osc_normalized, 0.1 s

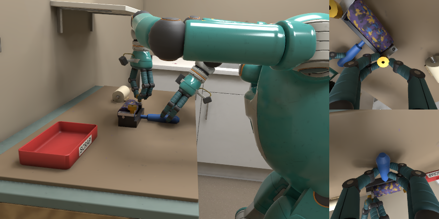R 399 91 34, 51 23 -83, -10 97 21, 18, tips 0 -19 145, 12 19 146, -12 15 145. L 508 40 79, 0 0 -100, 79 -61 0, 17, tips 0 17 145, 12 -17 146, -12 -17 146. Base. Camera 254 934 309, 17 -94 -29, -98 -20 7

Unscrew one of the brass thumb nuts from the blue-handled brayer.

[0.000, 0.000, 0.000, 0.000, 0.000, 0.000, 0.95, 0.000, 0.000, 0.000, 0.000, 0.000, 0.000, 0.000, 0.000, 0.000, -0.002, -0.003, 0.000, -0.004, -0.001, 0.353, 0.97, 0.000, 0.000, 0.000, 0.000, 0.000, 0.000, 0.000, 0.000, 0.000, 0.000, 0.000, 0.000]
